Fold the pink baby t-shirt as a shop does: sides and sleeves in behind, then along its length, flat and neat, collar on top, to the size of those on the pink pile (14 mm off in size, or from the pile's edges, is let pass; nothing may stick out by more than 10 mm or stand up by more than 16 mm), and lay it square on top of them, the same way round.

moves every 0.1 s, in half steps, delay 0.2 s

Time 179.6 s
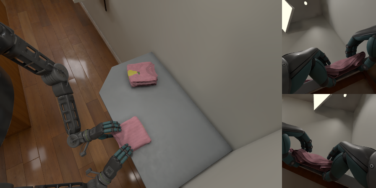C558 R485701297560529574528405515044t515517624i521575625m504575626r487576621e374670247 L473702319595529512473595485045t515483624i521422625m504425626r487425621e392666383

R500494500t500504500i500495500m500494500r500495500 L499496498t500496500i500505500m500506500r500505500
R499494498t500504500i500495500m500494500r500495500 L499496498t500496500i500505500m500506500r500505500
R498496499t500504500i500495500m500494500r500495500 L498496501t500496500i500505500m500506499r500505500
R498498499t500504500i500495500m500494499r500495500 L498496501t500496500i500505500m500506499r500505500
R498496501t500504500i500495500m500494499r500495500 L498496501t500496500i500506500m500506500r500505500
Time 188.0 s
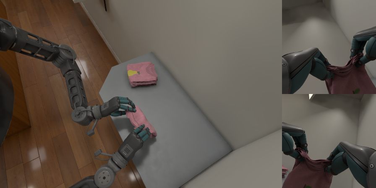C558 R505660309555543572540411522002t515534625i522551626m501550627r487547622e393667224 L493661330590542509461589478000t515466626i521450626m502451626r487453622e402655404

R502500499
hold
hold
hold
hold
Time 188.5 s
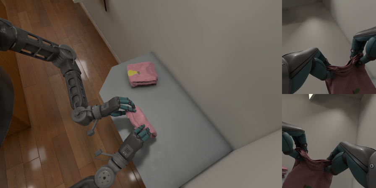C558 R505660308555542572540411522002t515534625i522551626m501550627r487547622e393667224 L493661330590542509461589478000t515466626i521450626m502451626r487453622e402655403

hold
hold
hold
hold
hold
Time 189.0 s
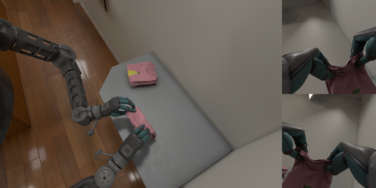C558 R505660308555543572540411522002t515534625i522551626m501550627r487547622e393667224 L493661330590542509461589478000t515466626i521450626m502451626r487453622e402655403

Re492506517
Re482512534
R498500501e479514545
Re478514549
R500498500e480514555
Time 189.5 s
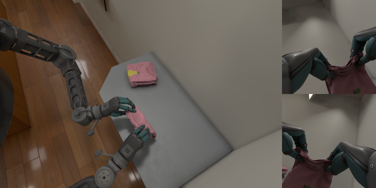C558 R505660308555542572540411522002t515534625i522551626m501550627r487547622e391668227 L493661330590542509461589478000t515466626i521450626m502451626r487453622e402655403

Re484510548
hold
R500500500
hold
hold
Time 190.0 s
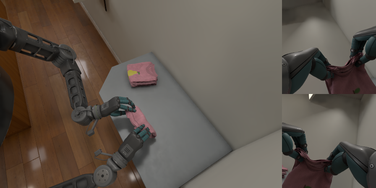C558 R505660309555543572540411522002t515534625i522551626m501550627r487547622e387671239 L493661330590542509461589478000t515466626i521450626m502451626r487453622e402655403

hold
hold
hold
hold
B500501500
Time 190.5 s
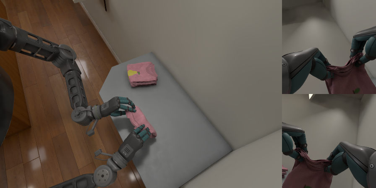C558 R505660308555543572540411522002t515534625i522551626m501550627r487547622e387671238 L493661330590542509461589478000t515466626i521450626m502451626r487453622e402655403

B498509500
B495524500
L497500505501500502500 B492539500
L495502512 B490549500
B489551500
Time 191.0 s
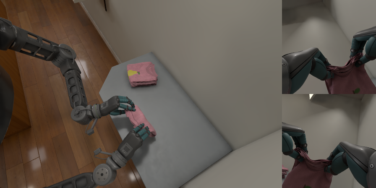C558 R504660311555543572540411523002t515534625i522551626m501550627r487547622e385671242 L492661332590542509461589477000t515466626i521450626m502451626r487453622e400655407

B491544500
R501500496 B494530500
B497513500
hold
hold
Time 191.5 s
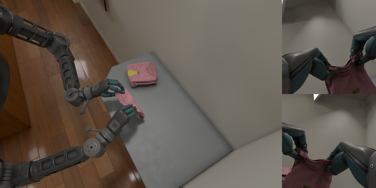C558 R491660334555542572540411522002t515534625i522551626m501550627r487547622e373671263 L479661355590543509460589478000t515466626i521450626m502451626r487453622e389655428

hold
hold
hold
hold
hold
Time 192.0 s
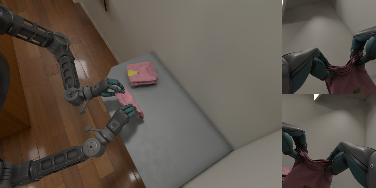C558 R492660333555543572540411522002t515534625i522551626m501550627r487547622e373671263 L480661354590543509460589478000t515466626i521450626m502451626r487453622e389655428

hold
hold
hold
hold
hold
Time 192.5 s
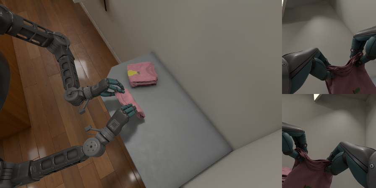C558 R491660333555543572540411522002t515534625i522551626m501550627r487547622e373671263 L480661355590543509460589478000t515466626i521450626m502451626r487453622e389655428

hold
hold
hold
hold
hold
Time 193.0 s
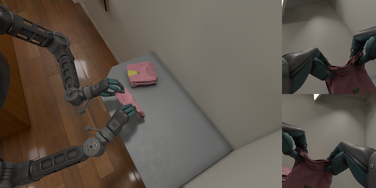C558 R491660333555543572540411522002t515534625i522551626m501550627r487547622e373671263 L480661355590543509460589478000t515466626i521450626m502451626r487453622e389655428

hold
hold
hold
hold
hold
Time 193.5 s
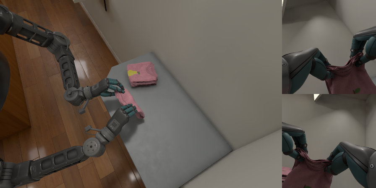C558 R491660333555543572540411522002t515534625i522551626m501550627r487547622e373671263 L480661355590543509460589478000t515466626i521450626m502451626r487453622e389655428

hold
hold
R501498502499500502500e506498484 L501498502499500502500
R501496502e512494468 L502496501
R502494501497500505500e515492465 L503494503497500505500
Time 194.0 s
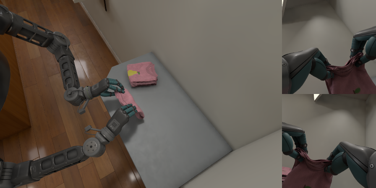C558 R491660333555543572540411522002t515534625i522551626m501550627r487547622e373671263 L480661355590543509460589478000t515466626i521450626m502451626r487453622e389655428

R502494501497500505500e515492469 L503494503497500505500
R503494505497500505500 L503494505497500505500
R504496507496502507500 L503494505496502507500
R506494507492502510500 L504490507494502510500
R503488505494500510500e562458405 L504488507494500510500
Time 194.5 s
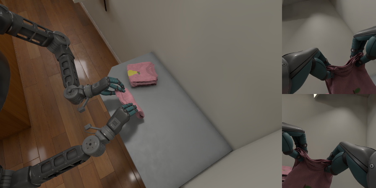C558 R492659334553546571544413524002t515534625i522551626m501550627r487547622e377669255 L480660355588546508457587476000t515466626i521450626m502451626r487453622e388654429

R500482508496498509500e538478455 L506488509494500510500
R501482512495500512500e500512525 L507488511493502512500
R503486518493504514500e482534571 L505486517493502514500
R506488515492504517500e480536586 L505486517491502515500
R507486512490504517500e490530587 L506484515492502517500
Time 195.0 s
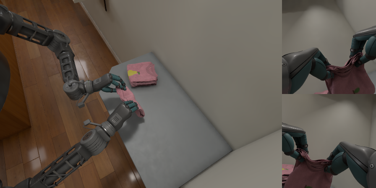C558 R492656335550554568550418528002t515533625i522551626m501550627r487547622e386665244 L481657357584554504450582472000t515466626i521450626m502451626r487453622e388653432

R508482514490502517500e503522574 L507482517490502517500
R505482519490502517500e516514554 L508482523490502517500
R504482524491504519500e528506534 L509482527490504517500
R503482526491504519500e537502523 L509482525491504519500
R505484526491504519500e542500518 L507484527493504519500
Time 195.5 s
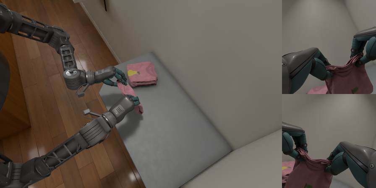C558 R494653340542567561564430533002t515533625i522551626m501550627r487547622e385671263 L483654362574567497436570467000t515466626i521450626m502451626r487453622e388651436

R503484528491506519500e546498517 L506484531493504519500
R502484531493506519500e550496516 L507484535493506519500m503511494
R501486535492506517500e549494514 L506486538493508519500
R500488537492506517500e552492515 L506488540494508518500
R497490542494508516500e550490518 L504488545494508516500
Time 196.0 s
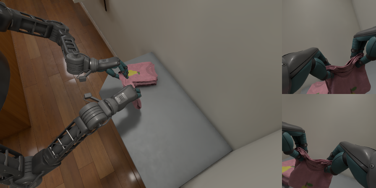C558 R494649347532578554576445534002t515533625i522550626m501550627r487547622e396671269 L484650369562578489424555465000t515466626i521450626m503451626r487453622e388646443

R495490545494508516500e550488518 L502488547494508516500m500512494
R494490547493508514500e551486520 L501490549493508514500
R493490550495508514500e550484524 L501490551495508514500
R491492550495508514500e548484524 L498492554495508514500
R489494551495508514500e548482526 L496492555495508514500
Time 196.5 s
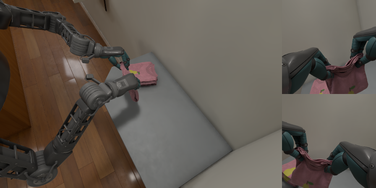C558 R493646358524585547585459532002t514533626i522550626m501550627r487547622e409668273 L484647381548585480414541468000t515466626i521450626m503451626r487453622e385638453

R489494551495508512500e546480525 L496494553495508512500
R489496551496508509500e544478526 L497496552496508509500
R488496549496506509500e540478525 L495496551496508509500
R486500547499506511500e537478523 L494498549496506509500
R486500547498506509500e537476521 L494500549496506509500
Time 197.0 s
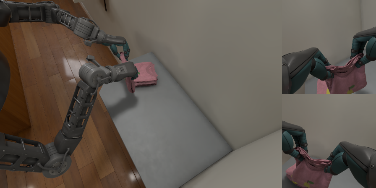C558 R490645371517589542592470526002t514533626i522550626m501550627r487547622e422663280 L483646394537589473408530474000t515466626i521450626m502452626r487453622e378630463

R487504545498506509500e535476522 L494504547498506509500
R488504540498506507500e532476520 L492504546498506509500
R488506539498506507500e531476516 L492504541498506507500
R488506534500504506500e530474513 L493506535499504504500
R489506530499504504500e527476509 L494506531499504504500
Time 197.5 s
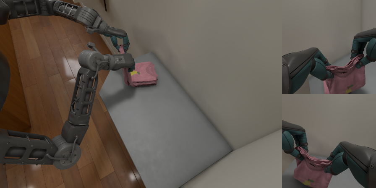C558 R487645382513591540595477522002t514533626i522550626m501550627r487547622e431657286 L481646406529591470405523478000t515466626i521450626m502452626r487453622e371624470

R492506525499504504500e521480509 L495506526
R493506520e515486510 L495506522501504502500
R494504518501502502500e512488507 L494506518
R493504514e512488505 L495504514501502502500
R496502509 L499502511
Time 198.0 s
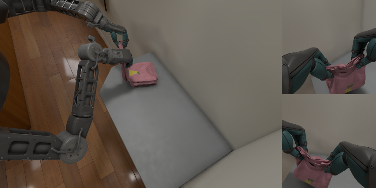C558 R484647391510592538597482518002t514533625i522550626m501550627r487547622e437652289 L479648415524592468403519482000t515466626i521450626m502452626r487453622e366620472

R498502507499500502500 L500502508
hold
R499500502500500500500
hold
hold
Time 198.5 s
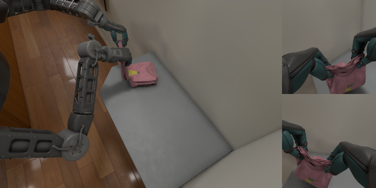C558 R483648393510592538597483517002t514533626i522550626m501550627r487547622e439650290 L479649417523592468403518483000t515466626i521450626m502452626r487453622e364619473

hold
hold
hold
hold
hold
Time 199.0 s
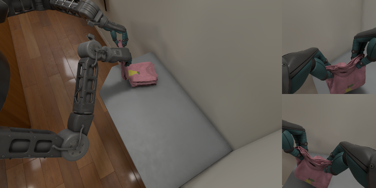C558 R483648393510592538597482517002t514533626i522550626m501550627r487547622e439650290 L479649417523592468403518483000t515466626i521450626m502452626r487453622e364619473

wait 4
R500502500 L500502500
R502506499 L500506500499500502500
R502512499501500502500 L500512500
R504516499 L504516499
R506522498499500502500 L506522498501500502500
R508526498499500504500 L508526500501500504500
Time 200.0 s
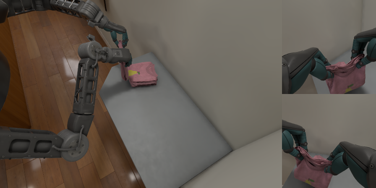C558 R483649393510592538597482517002t514533625i522550626m501550627r487547622e438651290 L479649417522592467403517483000t515466626i521450626m502452626r487453622e364619473

R512526499499500504500 L513526501499500504500
R514524498499502504500 L515524500499500504500
R519520501499502504500 L519520501499500504500
R524518504499500504500 L523516502499500504500
R530514504499498504500 L530514504500500506500
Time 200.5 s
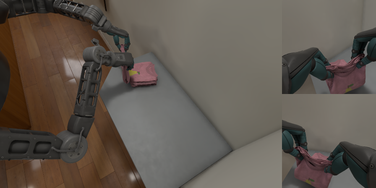C558 R485655393507593537598486517002t514533626i522550626m501550627r487547622e437652289 L481656417519592467402514483000t515466626i521450626m502452626r487453622e367622471

R533512506500500506500 L533512506500500506500
R533512506500500506500 L533512508499500504500
R533514506500500506500 L533514508499500504500
R530516504500500506500 L531516506500500506500
R530516504499500504500 L530516504500500506500
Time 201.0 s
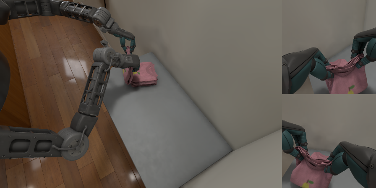C558 R493659394502593537598491517002t514533626i522550626m501550627r487547622e439650291 L488660418514593466402509483000t515466626i521450626m502452626r487453622e374624468

R528518505499500504500e510488508 L528518505500500506500
R526518505500500506500 L526520503500500506500
R523516502500502506500t505537483 L522518505499498504500
R519514503499500504500 L519514503499500502500
R513514503499500504500 L513512503499500502500
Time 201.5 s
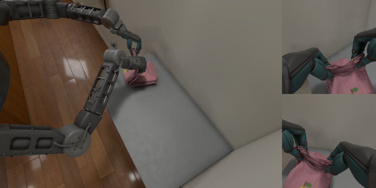C558 R500664395497593536598496517002t514533626i522550626m501550627r487547622e441647294 L496665420509593465401503483000t515466626i521450626m502452626r487453622e382626464

R511510501 L511508503
R508506500 L509506502501500502500
R504504501 L506504500
R502502501498500501500 L502502499501500502500
hold
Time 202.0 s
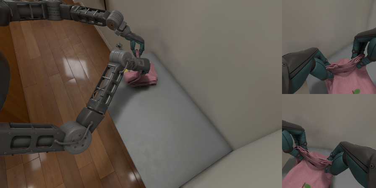C558 R504667396494593536599499517002t514533625i522550626m501550627r487547622e441646295 L500668420507593465401501483000t515466626i521450626m502452626r487453622e385626461

hold
hold
R502502499501500502500 L502502501
R504504501 L504504501499500502500
R509506502501500504500 L509506502499500504500
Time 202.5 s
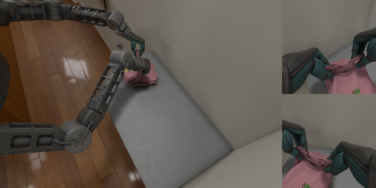C558 R504667396494594535599500517002t514533625i522550626m501550627r487547622e442646296 L500668420506593465401500483000t515466626i521450626m502452626r487453622e386626461

R513508503499500504500 L513508503499500504500
R517512502498500507500 L517512502498500507500
R521516503498500509500 L519516503498500509500
R521520503499500511500 L522518505499500511500
R521518503499500513500 L522520505499500513500
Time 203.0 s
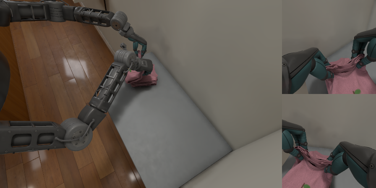C558 R507670397490593534598504517002t514533626i522550626m501550627r487547622e442644298 L503671421502593464402495483000t515466626i521450626m502452626r487453622e389627459

R519520503497500513500 L519520503497500513500
R519520503497500511500 L519520503497500513500
R518518504497500511500 L518520504499500511500
R517518502497502513500 L515518502499500511500
R513516501499500511500e510478516 L513516503499498511500
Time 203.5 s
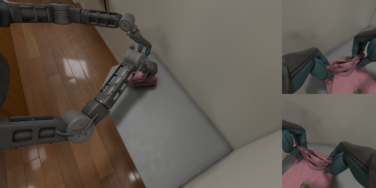C558 R512675398480592533597516517002t514533626i522550625m501550627r487547622e444640303 L508676422491592462403484484000t515466626i521450626m502452626r487453622e397626452

R509514502500500508500e512480507 L511512501498498509500
R506508500500500506500e511482503 L506508500500500506500
R504506499e509488502 L504506501
hold
R502502499
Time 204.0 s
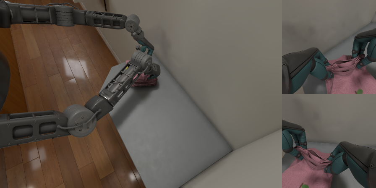C558 R514678398472591532596524517002t514533626i522550625m501550627r487547622e447635307 L510679422485591461404477483000t515466626i521450626m502452626r487453622e404625446

hold
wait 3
Rt505536484 Li497520490m503510494
Rt503524491i498492496m502497496r499508501 Lt502476490i499508496m502501497r499492501
Rt502500498i500515502m502515500r498522502 Lt500500497i500487501m501482500r499480502
R502500499499500498500t501483499i500525501m501524499r499529500 Lt499520499i500472500m501470501r499469501
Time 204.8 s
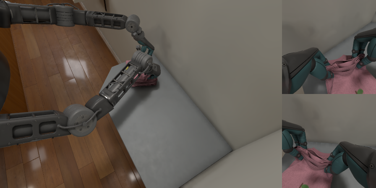C558 R515678398472591532596524517002t514533626i522550625m501550627r487547622e447634307 L510679422484591461404476483000t515466626i522450626m502452626r487453622e404624446

Rt501476500i500528499m501524500r501526499 L502500501499500498500t499526500i499473499m501473500r500479500
R502500501501500498500i500519498m502514499r502513498 L504500501501500496500t500521500i499480498r502491498
R502500501501500496500t500492500i500508499m501509499r502506499 L504500501501500496500t500508500i499493499r501494498
R504500499501500496500 L502500499501500496500t500501500i500499500r501495499
R504500499501500496500r500501500 L504498501501500496500t500499500
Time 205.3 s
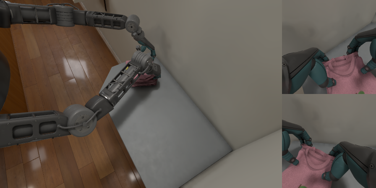C558 R515678398473591532596522517050t515513625i521580625m504577626r487580622e447634307 L511679422486591461404478483052t515487624i521420625m504420626r487424622e404625446

R504500501500500494500t500501500 L504498501500500494500
R505500503500500494500 L506498500500500494500
R505500503502500493500 L504500501500500494500
R504500501502500491500 L506500500502500491500
R506500500502500491500 L506500500502500491500
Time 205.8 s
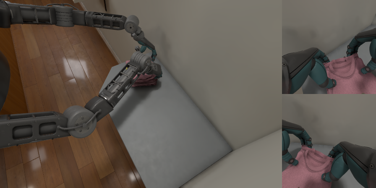C558 R517678398478592532597517517052t515513625i521580626m504581625r487581622e447635306 L512679422490592462403483483052t515487624i521420625m504419626r488419622e403625446

R507498502502500491500 L507500502502500491500
R509498502501500489500 L507498502501500489500
R509498502501500489500 L507498502501500489500e492500508
R508500500501500489500 L509500502501500489500
R508500500501500489500 L509498502501500489500
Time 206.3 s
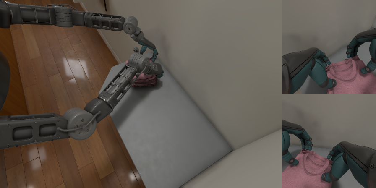C558 R519678399486593534598508517052t515513625i521580626m504581625r487581622e446636305 L514679423498593463402492483052t515487624i521420625m504419626r488419622e401627447

R506500500502500491500 L506500500502500491500
R502500501502500493500 L504500501502500493500
R502500501
hold
hold
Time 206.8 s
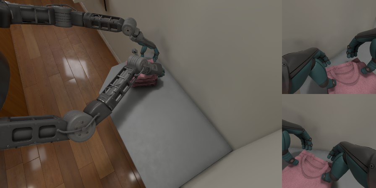C558 R520678399494593535598500517052t515513625i521580626m504581625r487581622e446638303 L516679423506593465401500483052t515487624i521420625m504419626r488419622e400627448

hold
L500500500
hold
R500498500499500498500 L500498500499500498500
hold
R498500499501500496500 L498500501501500496500
R496500499500500494500 L498500499502500493500
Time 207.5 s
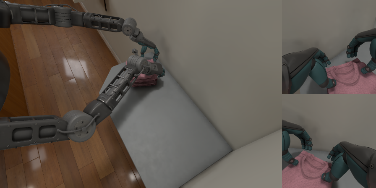C558 R521678399494593535599500517052t515513625i521580626m504581625r487581622e446638303 L517679423506593465401500483052t515487624i521420625m504419626r488419622e400627449

R496500499500500494500 L496500499502500493500
R496500501502500493500 L496500499500500494500
R499500498502500493500 L498498501500500492500
R498500499502500491500 L498500499502500491500
R500502500502500491500 L498502499502500491500
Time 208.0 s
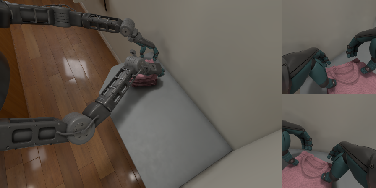C558 R520678399499593536598495517052t515513625i521580626m504581625r487581622e445640301 L516679423511593466402505483052t515487624i521420625m504419626r488419622e397629450

R498504501502500491500 L500504500502500491500
R500506500500500494500 L501506502500500494500
R502506499501500496500 L502506501501500496500
R507504502 L506504500
R509502502 L511502501
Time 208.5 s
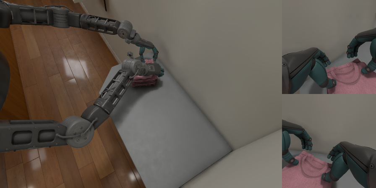C558 R520678399506593537598487517052t515513625i521580626m504581625r487581622e444642299 L516679423518593467402513483052t515487624i521420625m504419626r488419622e394631452

R513498503 L513500501
R513500503 L513500501
R511500501 L511500501
R506500500 L507500502
R504500501
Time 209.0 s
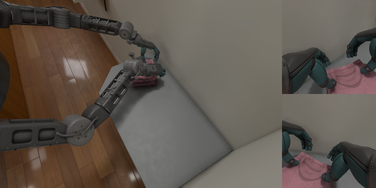C558 R523679399506592538598486517052t515513625i521580626m504581625r487581622e444641301 L518680423519593467402514483052t515487624i521420625m504419626r488419622e396631450

hold
hold
hold
R500500500499500498500 L500500500499500498500
R498502499501500496500 L500502500501500496500
R496504499502500491500 L498504501502500491500
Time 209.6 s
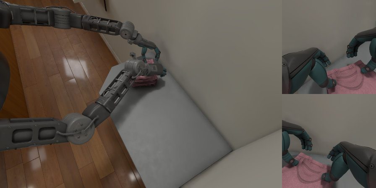C558 R524679399506592538598486517052t515513625i521580626m504581625r487581622e445640302 L519680424519593467402514483052t515487624i521420625m504419626r488419622e397630449

R496506499501500489500 L496504499501500489500
R496506499501500487500 L494506500501500489500
R496504499501500487500 L496504499501500487500
R498504499501500489500 L498504499501500489500
R498506501502500493500 L498504499502500491500
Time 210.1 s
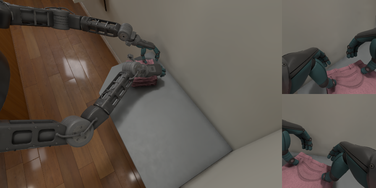C558 R523680399514591538596479517052t515514625i521580626m504581625r487581622e443643300 L519680424525591468404521484052t515487624i521420625m504419626r488419622e394632450

hold
R500504500501500498500
R502504499t499499500 L502504501
R504506499e506496500 L504504501
R508506500 L506502500
